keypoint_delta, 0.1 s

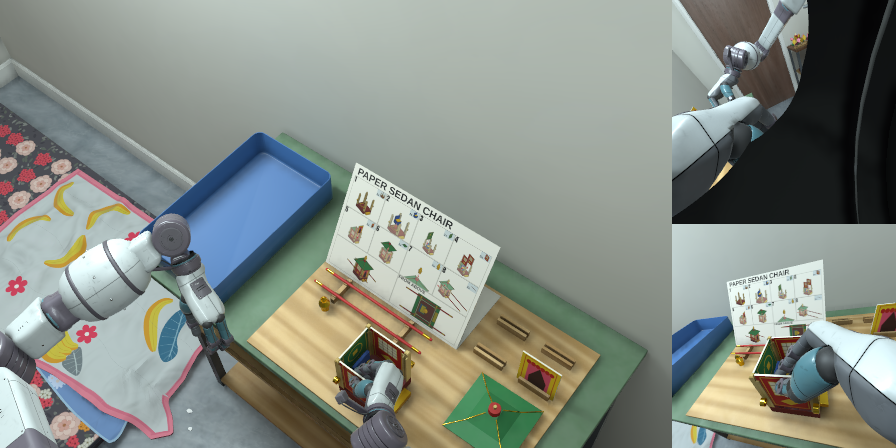R -75 1604 776, -50 72 48, 70 1 72, 1, tips 22 47 154, 30 67 155, 6 69 155. L -414 1545 857, -12 98 -17, -72 4 70, 40, tips 22 -28 153, 30 -88 154, 6 -88 155. Base. Camera 1761, -6 80 60, 100 8 0

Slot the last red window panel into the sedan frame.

R499504500497500497503500503t500500500i500500500m500500499 L500501500t500500500i500501500m500501500 B500500500
